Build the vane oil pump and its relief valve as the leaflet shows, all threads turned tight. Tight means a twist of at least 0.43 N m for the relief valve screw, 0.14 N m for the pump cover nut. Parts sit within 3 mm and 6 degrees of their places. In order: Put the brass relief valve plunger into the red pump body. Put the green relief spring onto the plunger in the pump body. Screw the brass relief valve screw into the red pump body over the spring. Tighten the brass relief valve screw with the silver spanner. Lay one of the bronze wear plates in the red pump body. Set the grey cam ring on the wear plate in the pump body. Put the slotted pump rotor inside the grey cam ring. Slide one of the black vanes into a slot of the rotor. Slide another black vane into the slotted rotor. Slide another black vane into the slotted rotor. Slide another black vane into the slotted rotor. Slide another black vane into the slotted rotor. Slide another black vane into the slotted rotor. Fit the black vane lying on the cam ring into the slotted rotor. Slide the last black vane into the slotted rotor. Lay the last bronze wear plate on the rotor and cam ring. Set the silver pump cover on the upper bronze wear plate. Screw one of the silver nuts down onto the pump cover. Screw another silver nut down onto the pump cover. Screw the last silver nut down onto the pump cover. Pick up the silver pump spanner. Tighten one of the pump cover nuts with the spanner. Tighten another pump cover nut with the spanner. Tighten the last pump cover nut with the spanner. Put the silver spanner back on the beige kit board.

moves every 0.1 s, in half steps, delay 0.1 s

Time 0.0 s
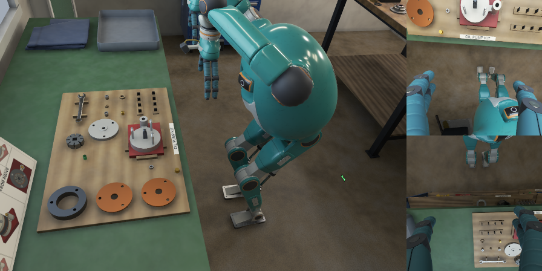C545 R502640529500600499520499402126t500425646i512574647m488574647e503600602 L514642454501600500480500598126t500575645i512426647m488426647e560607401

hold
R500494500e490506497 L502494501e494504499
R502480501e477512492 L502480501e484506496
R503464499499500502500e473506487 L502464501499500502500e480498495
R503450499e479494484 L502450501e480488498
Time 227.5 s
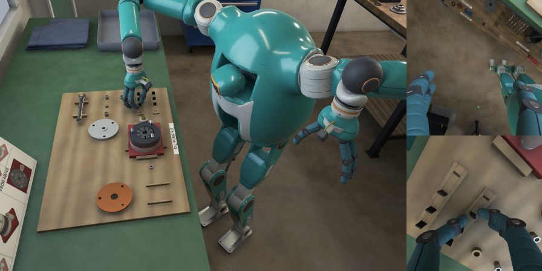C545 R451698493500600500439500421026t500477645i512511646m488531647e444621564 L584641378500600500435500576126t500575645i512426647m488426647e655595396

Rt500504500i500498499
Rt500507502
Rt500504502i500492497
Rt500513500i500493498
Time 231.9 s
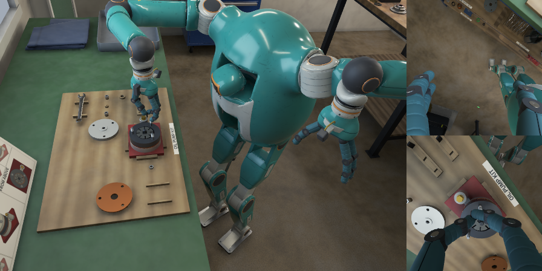C545 R466676450500600500592500460007t500493644i512503643m488531647e437623518 L584641378500600500435500576126t500575645i512426647m488426647e655595396

R508498475498462501500
R508498475498460501500
R508500475500462500500
R508500475500462500500
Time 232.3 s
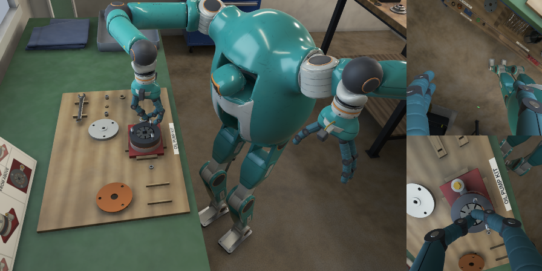C545 R467675444499600499599501488007t500493644i512503643m488531647e438623512 L584641378500600500435500576126t500575645i512426647m488426647e655595396

R508500477500464500500
R508500475500472500500
R509504473500484500500
R508512477
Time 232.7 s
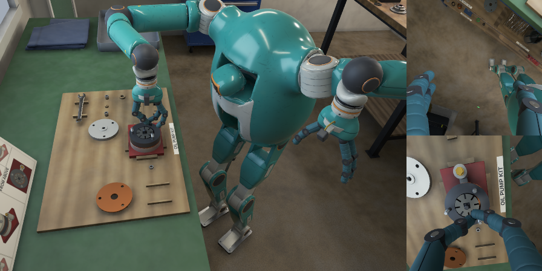C545 R469676439499600499600501508007t500493644i512503643m488531647e439624507 L584641378500600500435500576126t500575645i512426647m488426647e655595396

R504522485
R502532494
R501534498e500512500
R500524500
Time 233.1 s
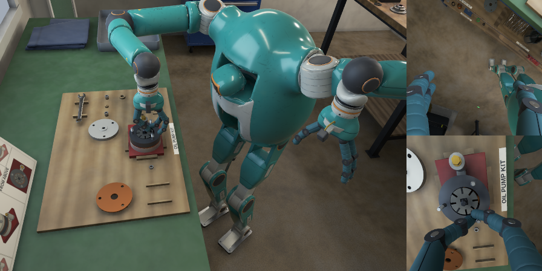C545 R470682437499600499600501509007t500493644i512503643m488531647e440627505 L584641378500600500435500576126t500575645i512426647m488426647e655595396

hold
hold
R500500500
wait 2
R500504500
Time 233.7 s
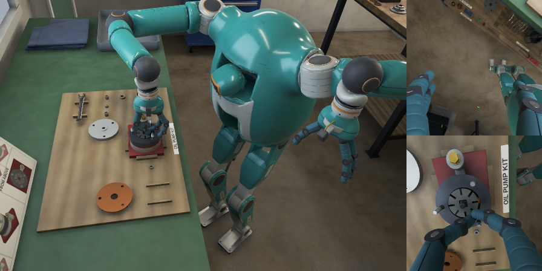C545 R470683437499600499600501509007t500493644i512503643m488531647e440627505 L584641378500600500435500576126t500575645i512426647m488426647e655595396

R500508500500502500500
R499510502
R500508500
R500506500
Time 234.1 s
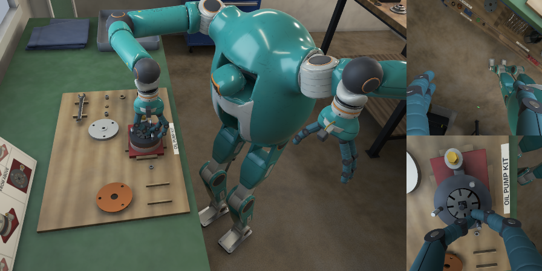C545 R470685437499600499600501508007t500493644i512503643m488531647e440628505 L584641378500600500435500576126t500575645i512426647m488426647e655595396

R500506500
hold
hold
hold
Rt500489500i500513504
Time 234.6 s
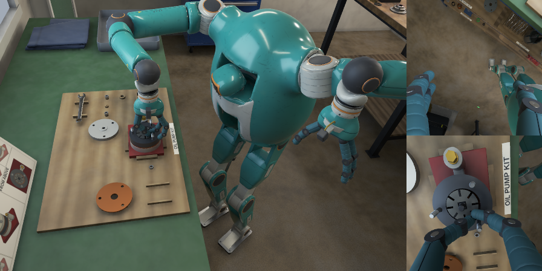C545 R470685437499600499600501508007t500493644i512503643m488531647e440629505 L584641378500600500435500576126t500575645i512426647m488426647e655595396

Rt500487499i500516504
Rt500489498i500517505
Rt500494500i500509502
Rt500501502i500499500
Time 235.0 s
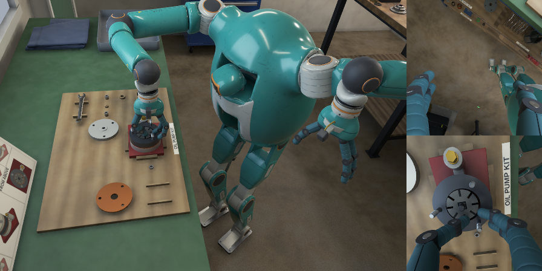C545 R470685437499600499600501508025t500482642i512518647m488531647e440629505 L584641378500600500435500576126t500575645i512426647m488426647e655595396

Rt500503503i500493499
hold
Ri500496500
Ri500499500
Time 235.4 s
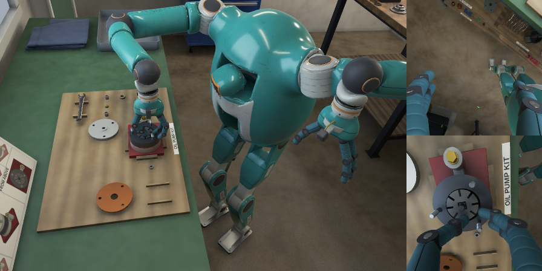C545 R470685437499600499600501508021t500484645i512513646m488531647e440629505 L584641378500600500435500576126t500575645i512426647m488426647e655595396

hold
hold
R500482500
R500462500
R500452500
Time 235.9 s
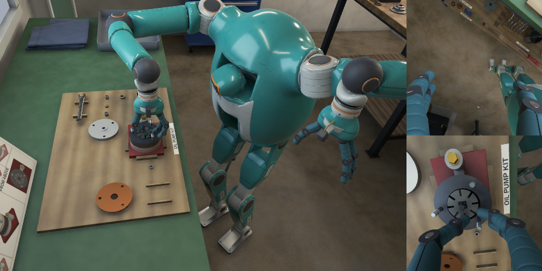C545 R470681437499600499600501508020t500484645i512512646m488531647e440627505 L584641378500600500435500576126t500575645i512426647m488426647e655595396

R502458501
R500474500
hold
hold
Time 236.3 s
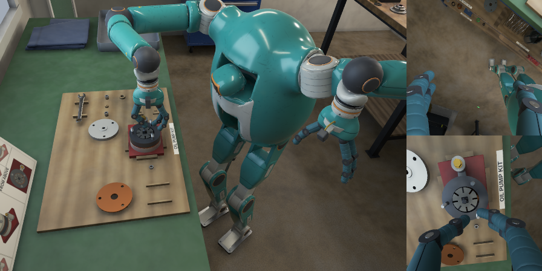C545 R470676437499600499600501508020t500484645i512512646m488531647e440623505 L584641378500600500435500576126t500575645i512426647m488426647e655595396

R500500500
Ri500510500m500492500
Ri500512500m500488501
Ri500512500m500488500
Ri500513500m500487499
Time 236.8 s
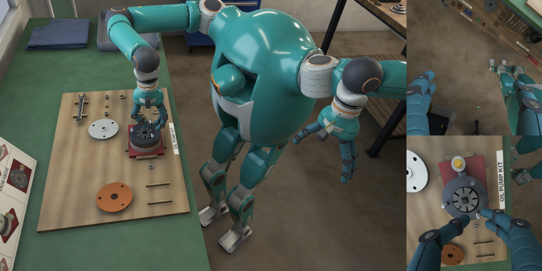C545 R470675437499600499600501508020t500484645i512522646m488522647e440623505 L584641378500600500435500576126t500575645i512426647m488426647e655595396

Ri500509500m500491499
hold
hold
hold
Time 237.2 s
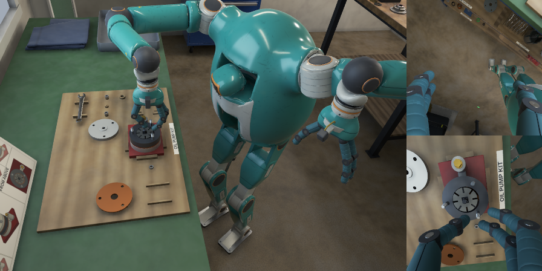C545 R470675437499600499600501508020t500484645i512531647m488513646e440623505 L584641378500600500435500576126t500575645i512426647m488426647e655595396

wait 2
R498502549500514500500
R497504598500530500500
R496506621500536500500
R498510619501536498500
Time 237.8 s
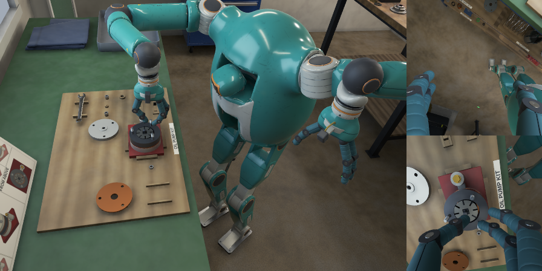C545 R469676450499600499600501494020t500484645i512531647m488513646e436623520 L584641378500600500435500576126t500575645i512426647m488426647e655595396

R497522615501534498500e499490615
R496534611502534499500
R497544609502532499500
R498548603501530498500
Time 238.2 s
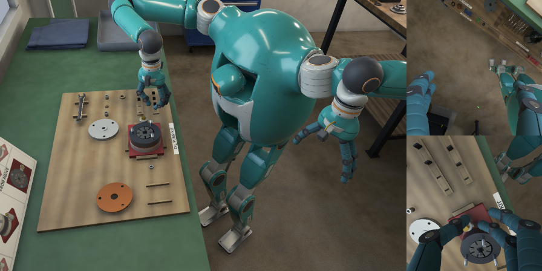C545 R469682475500600499595500469020t500484645i512531647m488513646e437622545 L584641378500600500435500576126t500575645i512426647m488426647e655595396

R498534570500522500500
R499518535500512500500
R499512518500506500500
R500510516502504501500
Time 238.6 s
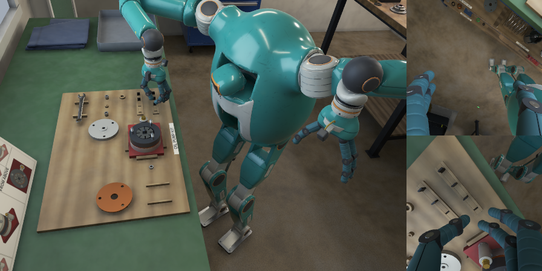C545 R468688488500600499590500456020t500484645i512531647m488513646e441621557 L584641378500600500435500576126t500575645i512426647m488426647e655595396

R499510518502504501500
R502512517500504500500e507536520
R502512517498506499500e513582530
R500512515500502500500e519624523
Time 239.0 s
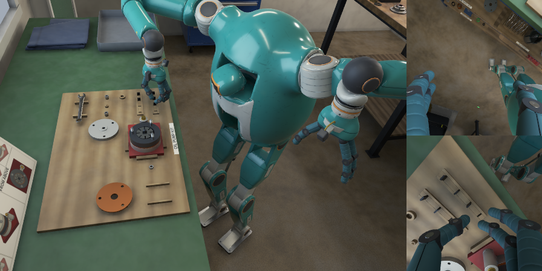C545 R469690491500600499588500453020t500484645i512531647m488513646e442629562 L584641378500600500435500576126t500575645i512426647m488426647e655595396

R499510510e531664506
R497510520500508500500e553686501
R496508522500512500500e548628504
R496504514e524554502
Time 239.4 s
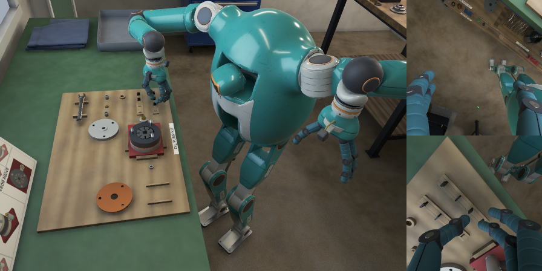C545 R468693495501600499586499450020t500484645i512531647m488513646e451661564 L584641378500600500435500576126t500575645i512426647m488426647e655595395

hold
hold
R502514499500498500500e499494504
R504526499500496500500e499488510
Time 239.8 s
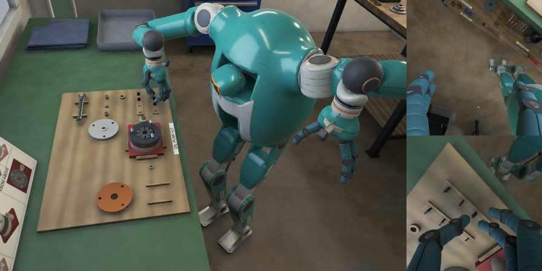C545 R468693496500600499586500449020t500484645i512531647m488513646e452662564 L584641378500600500435500576126t500575645i512426647m488426647e655595396

R504530501500496500500e501486513
R500524500e501488511
R500516500500498500500e500494506
Re499498502
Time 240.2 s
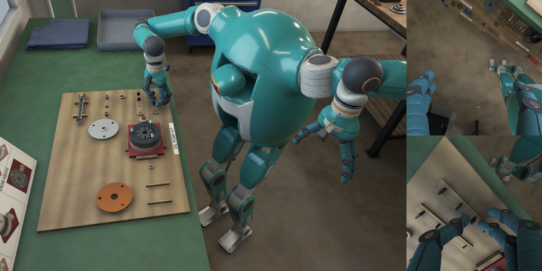C545 R468699496499600499587500451020t500484645i512531647m488513646e452659566 L584641378500600500435500576126t500575645i512426647m488426647e655595396

hold
Rt500499501
Rt500509500m500489497
Rt500513499m500484495
hold
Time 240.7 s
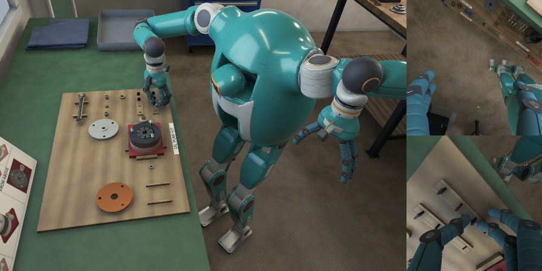C545 R468698496499600500587501451011t500490645i512531647m488506645e452659566 L584641378500600500435500576126t500575645i512426647m488426647e655595396

hold
Rt500505499m500494497
Rt500504499m501494497
Rm501495497
Rm501495497
Rm501495497
Rt500503499m501495498
Rm502495498
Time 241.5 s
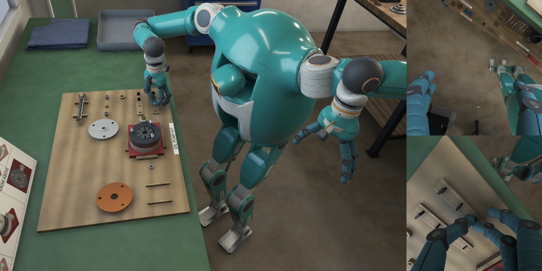C545 R468698496499600500587501451008t500492646i512531647m488504644e452659566 L584641378500600500435500576126t500575645i512426647m488426647e655595396

Rm502496498
Rt500503500m502496498
R502500499t500502500m502496498
R502484499m502496498e500508492
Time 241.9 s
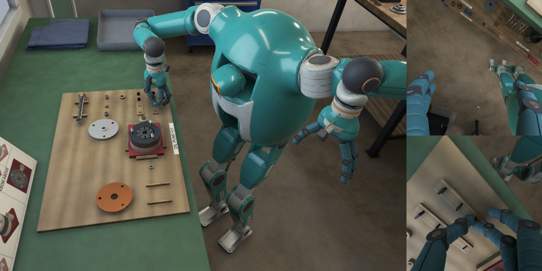C545 R468698496499600500587501451008t500492646i512531647m488504644e452659566 L584641378500600500435500576126t500575645i512426647m488426647e655595396

R502468494m502496498e508542471
R500454477500490500500t500504499m503496498e491526448
R501452457502480501500t500505499m503497498e464476433
R499454440502474501500t500506500m503497499e447442424
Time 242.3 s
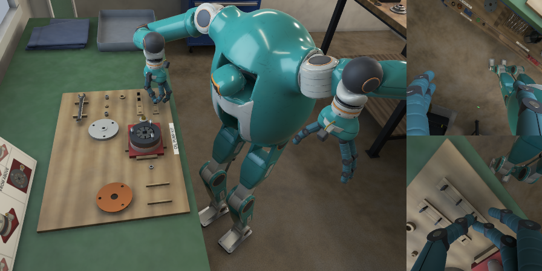C545 R469691493499600499590500456008t500492647i512531647m488504644e449661557 L584641378500600500435500576126t500575645i512426647m488426647e655595396

R500460430502470501500m503497499e451438419
R499464425502468501500t499505500m503496498e460440417
R499460425500468500500e467438421
R501462426501468498500e474438425
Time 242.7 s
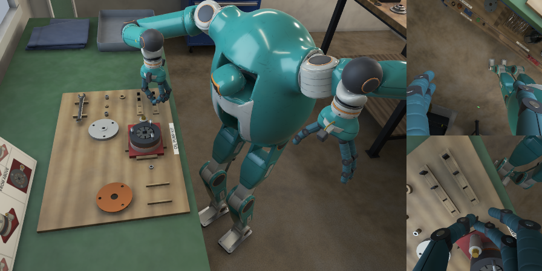C545 R468682478498600501597502476007t500494648i512531647m488506645e440648539 L584641378500600500435500576126t500575645i512426647m488426647e655595396

R501466426500466500500e482438427
R499474425500466500500e488440433
R500486430500466500500e494448436
R498494435500466500500e498458444
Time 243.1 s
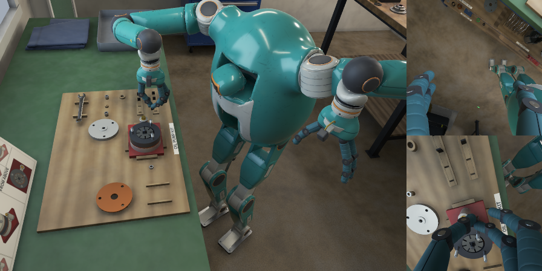C545 R468676462499600502600501501006t500495648i512531647m488506645e437635524 L584641378500600500435500576126t500575645i512426647m488426647e655595396

R500498444499466502500e502464453
R499500454499478502500e503466464
R499504463e503472472
R500514477498498499500e502490484
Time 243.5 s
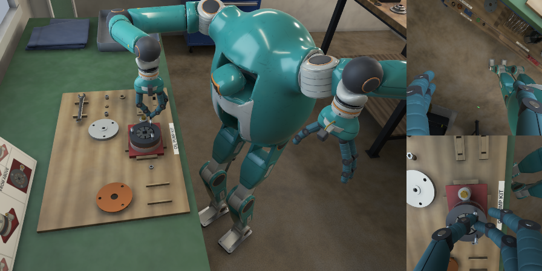C545 R468676451497600502598502520006t500495648i512531647m488506645e437628515 L584641378500600500435500576126t500575645i512426647m488426647e655595396

R499522487
R499530496
R500532500
R502522501
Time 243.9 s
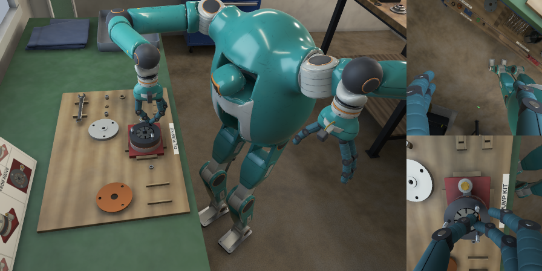C545 R468681448498600501598502521006t500495648i512531647m488506645e438631514 L584641378500600500435500576126t500575645i512426647m488426647e655595396

R500510500
R500502500
hold
hold
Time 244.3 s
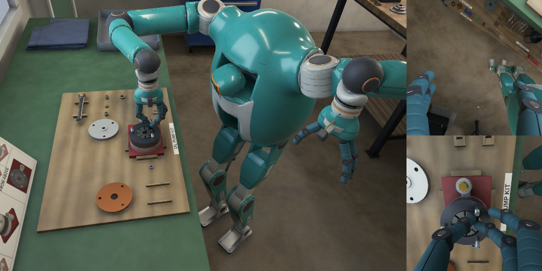C545 R468683448498600501598502521006t500495648i512531647m488506645e438631514 L584641378500600500435500576126t500575645i512426647m488426647e655595396

R498500501500496500500
R496500501500492500500
R496502501
R498504499500496500500
R498506499
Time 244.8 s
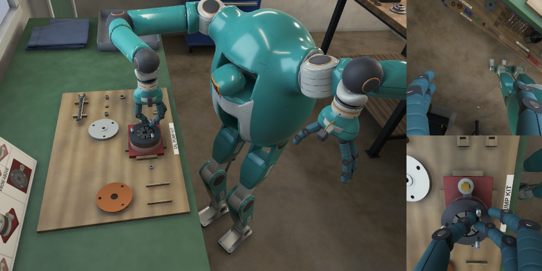C545 R467683448498600500597502524006t500495648i512531647m488506645e438631515 L584641378500600500435500576126t500575645i512426647m488426647e655595396

R500508500
hold
hold
hold
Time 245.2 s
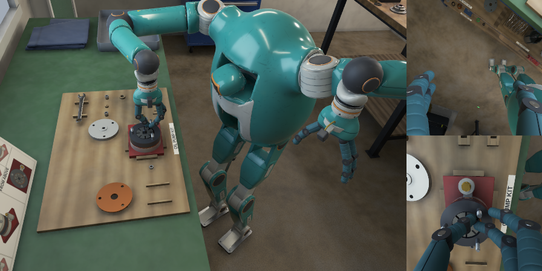C545 R467684448498600500597502525006t500495648i512531647m488506644e438632515 L584641378500600500435500576126t500575645i512426647m488426647e655595396

Rt500489501m500511502
Rt500487500m500513502
Rt500488499m500513502
Rm500506501
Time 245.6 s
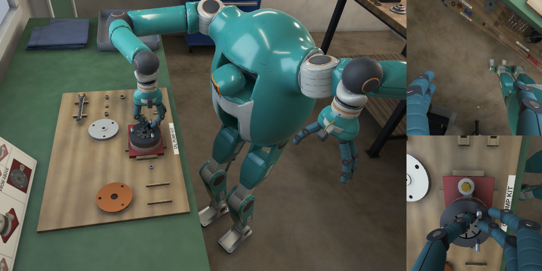C545 R467684448498600501597502525022t500484648i512531647m488516646e438632515 L584641378500600500435500576126t500575645i512426647m488426647e655595396

Rt500500498m500499500
Rm500496500
Rt500502498m500496500
Rm500497500
